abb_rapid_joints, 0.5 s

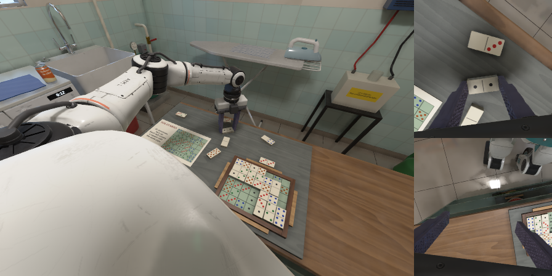R joints 117 52 -90 127 -64 97 -104, 322 -188 271, 0 0 -100, 0 100 0, 128. L joints 84 47 -100 61 94 -76 -103, 560 407 31, 0 0 -100, 89 -45 0, 58. Torso joints 365. Base. Head 49 46. Camera 123 60 535, 46 52 -72, 75 -66 0
T_ROB_R: MoveAbsJ [116.9,51.8,-89.6,126.6,-63.8,97.1,-103.5], vmax, fine, tool0;
T_ROB_R: g_MoveTo 128.0;
T_ROB_L: MoveAbsJ [84.2,47.2,-100.1,60.8,93.6,-75.6,-103.1], vmax, fine, tool0;
T_ROB_L: g_MoveTo 58.4;
Set_torso [365.2];
Set_base [0.0,0.0,0.0];
Set_head [48.7,46.0];

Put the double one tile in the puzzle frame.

T_ROB_L: MoveAbsJ [87.7,50.8,-99.1,72.9,91.7,-79.3,-89.9], vmax, fine, tool0;
T_ROB_L: g_MoveTo 54.4;
Set_head [48.6,46.0];
